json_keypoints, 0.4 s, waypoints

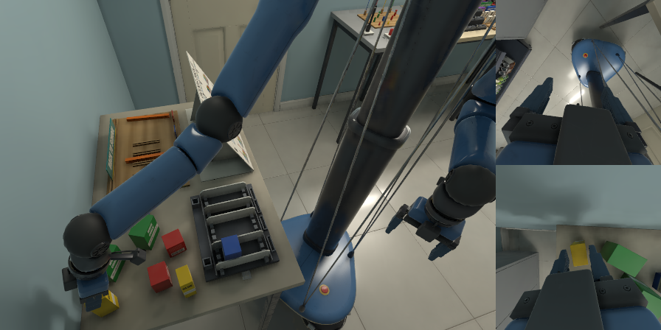R 722 -267 110, 32 -11 -94, -34 -94 -1, 40. L 150 223 153, 0 0 -100, 0 -100 0, 94. Base. Camera 645 98 762, -51 -41 -76, -65 76 3
{"right": {"points": [683.4, -253.7, 222.5, 732.6, -238.9, 110.0, 712.0, -295.6, 109.7]}, "left": {"points": [150.4, 222.9, 273.1, 150.2, 166.0, 153.0, 150.5, 280.0, 153.1]}, "base": [0.0, 0.0, 0.000]}

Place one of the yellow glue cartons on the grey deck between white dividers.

{"right": {"points": [683.3, -253.4, 202.4, 732.4, -238.7, 89.8, 711.8, -295.4, 89.5]}, "base": [0.1, -0.1, 0.000]}
